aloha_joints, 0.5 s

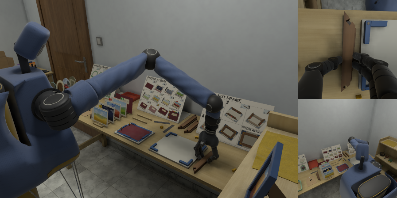R joints 104 -1 115 97 69 11 86, 674 -614 28, -1 9 -100, 2 100 9, 27, tips 0 -26 177, 15 24 178, -15 24 178. Torso joints 641. Base. Camera -283 -1125 874, 65 64 -41, 69 -73 -4
[1.809, -0.024, 2.003, 1.701, 1.208, 0.199, 1.509, 0.18, 0.000, -0.026, 0.177, 0.015, 0.024, 0.178, -0.015, 0.024, 0.178, 0.641, 0.000, 0.000, 0.000]

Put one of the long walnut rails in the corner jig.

[1.813, -0.025, 2.000, 1.703, 1.211, 0.202, 1.508, 0.06, 0.000, -0.002, 0.167, 0.015, 0.005, 0.171, -0.015, 0.005, 0.171, 0.641, 0.000, 0.000, 0.000]
